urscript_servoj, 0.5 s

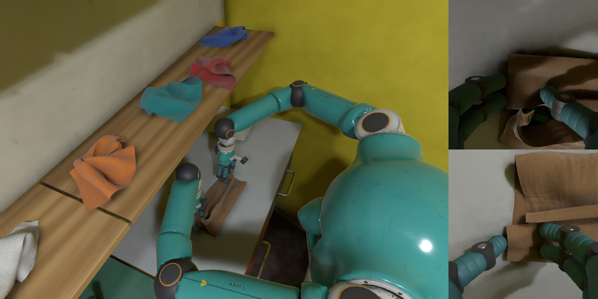R joints 78 58 -64 99 81 -85 -30, 492 -191 841, 0 3 -100, 5 100 3, 33, tips 0 -26 146, 12 25 147, -12 25 147. L joints 91 32 -73 81 -101 87 -22, 511 26 840, 1 2 -100, 0 -100 -2, 34, tips 0 26 145, 12 -25 146, -12 -25 147. Torso joints 452. Base. Camera 173 393 1659, 34 -61 -71, -91 -42 -7
servoj([1.3566, 1.0059, -1.1133, 1.7285, 1.4056, -1.4830, -0.5232]) # right
rq_move(188) # right
set_thumb([0.000, -0.026, 0.146]) # right
set_index([0.012, 0.025, 0.147]) # right
set_middle([-0.012, 0.025, 0.147]) # right
servoj([1.5890, 0.5574, -1.2695, 1.4211, -1.7595, 1.5108, -0.3810]) # left
rq_move(187) # left
set_thumb([0.000, 0.026, 0.145]) # left
set_index([0.012, -0.025, 0.146]) # left
set_middle([-0.012, -0.025, 0.147]) # left
set_torso([0.452])
set_base([0.000, 0.000, 0.0000])

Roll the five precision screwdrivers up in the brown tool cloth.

rq_move(230) # right
set_thumb([0.000, -0.014, 0.146]) # right
set_index([0.012, 0.013, 0.147]) # right
set_middle([-0.012, 0.016, 0.147]) # right
rq_move(222) # left
set_thumb([0.000, 0.016, 0.145]) # left
set_index([0.012, -0.018, 0.146]) # left
set_middle([-0.012, -0.015, 0.147]) # left
set_base([0.000, 0.000, 0.0002])
